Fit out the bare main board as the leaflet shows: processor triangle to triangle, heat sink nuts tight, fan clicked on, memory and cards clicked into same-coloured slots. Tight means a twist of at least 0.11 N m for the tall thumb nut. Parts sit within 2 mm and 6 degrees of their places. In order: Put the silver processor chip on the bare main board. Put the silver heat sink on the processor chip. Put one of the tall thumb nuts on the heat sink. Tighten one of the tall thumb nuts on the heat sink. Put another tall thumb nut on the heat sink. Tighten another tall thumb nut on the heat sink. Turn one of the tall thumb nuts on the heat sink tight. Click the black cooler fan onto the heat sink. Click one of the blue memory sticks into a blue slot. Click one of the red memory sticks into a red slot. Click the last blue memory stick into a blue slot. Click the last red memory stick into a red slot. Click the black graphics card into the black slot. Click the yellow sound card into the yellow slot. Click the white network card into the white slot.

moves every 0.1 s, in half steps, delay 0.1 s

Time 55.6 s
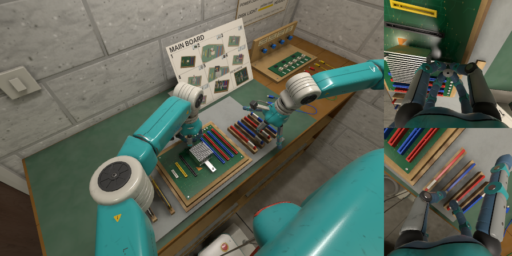C552 R559645356474596510575514564013t500486623i595500610m500513623r410500614e645586358 L494650349500600501400500506015t500514623i514500623m500486623r486500623e466592282

L501498498500618500500t500491495i486500493m501512493
L501498498502618501500m501512494
L500498500502618501500
L501496498502620501500t500493497i489500495m501509496r511500495
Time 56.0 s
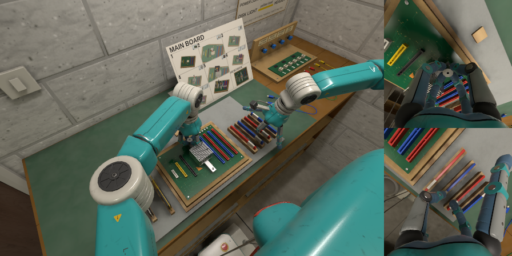C552 R559645356474596510575514564013t500486623i595500610m500513623r410500614e645586358 L494650349500600501442500581014t500514623i514500623m500486622r486500623e466592282

L501498498502620501500t500494497i490501495m501508496r509501495
L500498500500618500500t500493496i488501494m501510495r511501494
L500498500500618500500t500492496i487501494m501511495r512501494
L501498498502618501500t500491496i487501493m501512494r513501493
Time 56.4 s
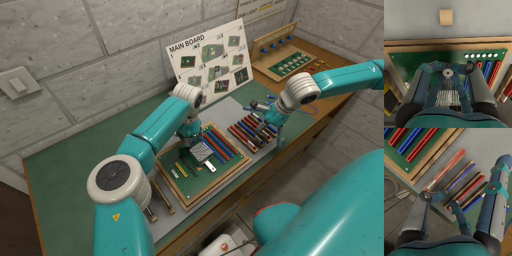C552 R559645355474596510575514564013t500486623i595500610m500513623r410500614e645586358 L494650349501600501527499596015t500514623i514500623m500486623r486500623e466590282

L501498498502618501500m501512494
L500498500500620500500m501512494
L501498498499620502500t500494497i491501496m501508496r509501496
L501496498502618501500i490501496m501509496r510501496
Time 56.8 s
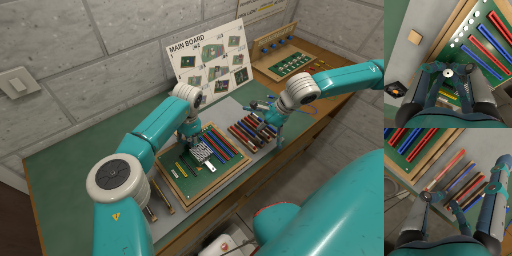C552 R559645356474596510575514564013t500486623i595500610m500513623r410500614e645586358 L494650349501600501592498540014t500514623i514500623m500486623r486500623e466590282

L500498500500618500500t500493496i489501495m501510495r511501495
L500498500500618500500t500492495i487501493m501511494r513501493
L501498498502618501500t500491495i486501493m501512494r513501493
L501498498502620501500i487501493m501512494r513501493
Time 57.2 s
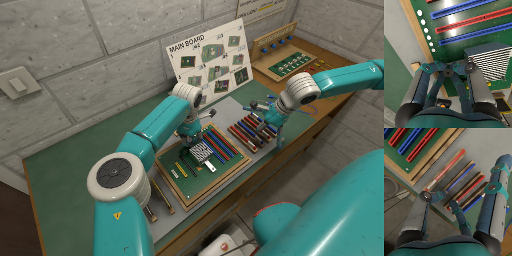C552 R559645355474596510575514564013t500486623i595500610m500513623r410500614e645586358 L494650349501600501589499454015t500514623i514500623m500486623r486500623e466589282

L501496498500620500500i487501493m501511494
L501496498499618502500i487501493m501511494r513501494
L501498498501618503500
L501496498500592500500t500496498i493500497m501506497r507500497
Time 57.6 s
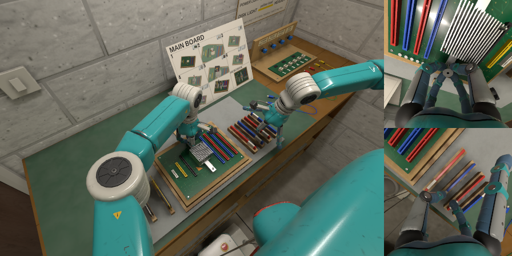C552 R559645356474596510575514564013t500486623i595500610m500513623r410500614e645586358 L494650349501600501520500402014t500514622i514500623m500486622r486500623e466588282

L501494498500546500500t500501500i500500501m500500501r501500500
L501492498500486500500t500502500i501500500m500499500r499500500
L501490498500428500500t500502500i502500500m500498500r497500500e500506500
L501490498500394500500t500502500i503500499m500497499r497500499
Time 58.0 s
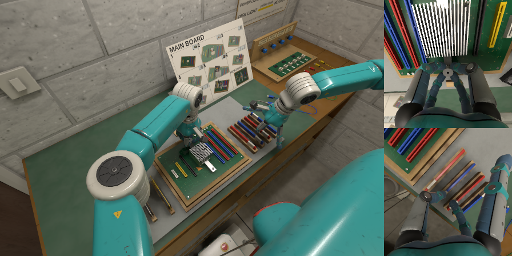C552 R559645356474596510575514564013t500486623i595500610m500513623r410500614e645586358 L494649349501600501485501401018t500516623i515500624m500485623r485500624e466588282

L501494498500384500500
L500496500500384500500r498500500
L501498498501384498500t500501500i502500500
L501498498501384498500t500501500
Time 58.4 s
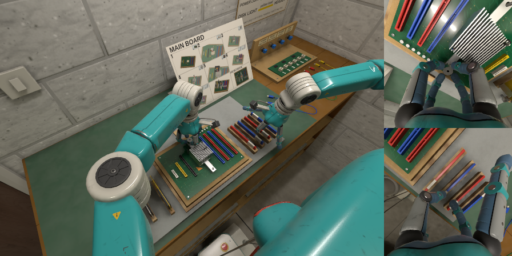C552 R559645356474596510575514564013t500486623i595500610m500513623r410500614e645586358 L494648349501600501563500422022t500518623i518500623m500482622r482500623e466588282

L501498498500382500500t500501500r499500500
L501496498500382500500m500499500
L501496498500384500500
L500498500500384500500
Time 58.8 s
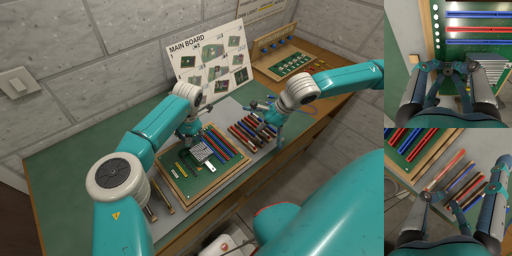C552 R559645356474596510575514564013t500486623i595500610m500513623r410500614e645586358 L494649349501600501600499499023t500519623i519500623m500482622r481500623e466589282

L500502500501384498500
L503504499501410498500t500496500i495500500m500504500r504500500
L502504497500456500500
L502500497500488500500t500496500m500504501r498500501
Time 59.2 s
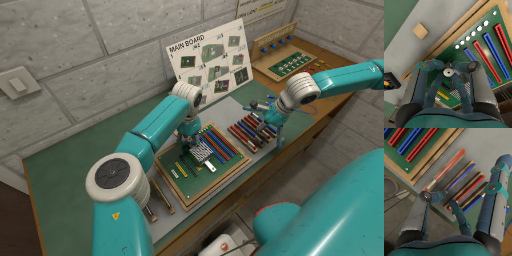C552 R559645356474596510575514564013t500486623i595500610m500513623r410500614e645586358 L494649349501600501571498571023t500518623i518500623m500482623r483500622e466589282

Lt500496500i495500500m500504500
Lt500501500m500504500
Lt500498499i497500498m500503498r503500499
Lt500495497i493500496m500507496r508500497
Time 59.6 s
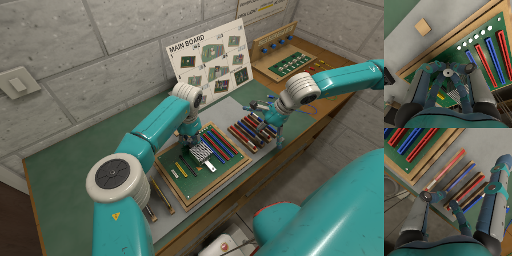C552 R559645356474596510575514564013t500486623i595500610m500513623r410500614e645586358 L494649349501600501567498574017t500515623i514500624m500485624r484500623e466589282

L503500499500526500500t500490495i488500493m500513493r514500494
L501498498500572500500t500490495i486500492m500514493r514500493
L501496498502604501500t500492497i488500494m500511495r511500495
L501498498502612501500
